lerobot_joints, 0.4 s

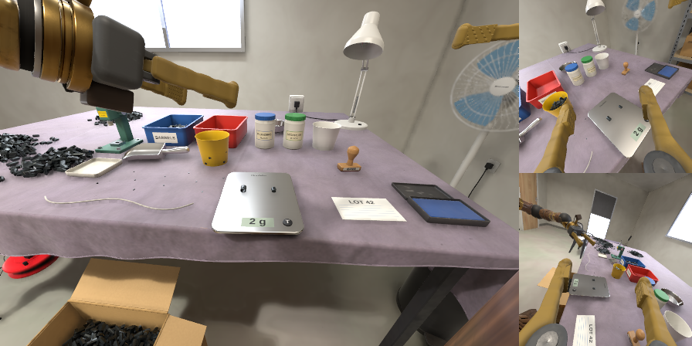R joints 67 144 84 117 15 -69 60, 197 -479 1091, 77 63 -7, 63 -77 4, 100. L joints 75 18 98 106 -116 -28 17, 430 -174 1015, 17 -92 -35, -98 -21 7, 100. Torso joints 374. Camera 159 -58 1044, 68 -56 -48, -63 -77 1
{"right_j1.pos": 66.9, "right_j2.pos": 143.6, "right_j3.pos": 83.6, "right_j4.pos": 117.5, "right_j5.pos": 15.1, "right_j6.pos": -69.0, "right_j7.pos": 60.4, "right_grip.pos": 100, "left_j1.pos": 75.1, "left_j2.pos": 18.3, "left_j3.pos": 98.2, "left_j4.pos": 105.8, "left_j5.pos": -115.6, "left_j6.pos": -28.1, "left_j7.pos": 17.1, "left_grip.pos": 100, "t1.pos": 373.7}

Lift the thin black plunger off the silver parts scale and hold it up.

{"right_j1.pos": 66.9, "right_j2.pos": 143.6, "right_j3.pos": 83.6, "right_j4.pos": 117.5, "right_j5.pos": 15.1, "right_j6.pos": -69.0, "right_j7.pos": 60.4, "right_grip.pos": 100, "left_j1.pos": 72.3, "left_j2.pos": 17.7, "left_j3.pos": 101.4, "left_j4.pos": 103.9, "left_j5.pos": -128.4, "left_j6.pos": -27.9, "left_j7.pos": 17.3, "left_grip.pos": 100, "t1.pos": 373.8}
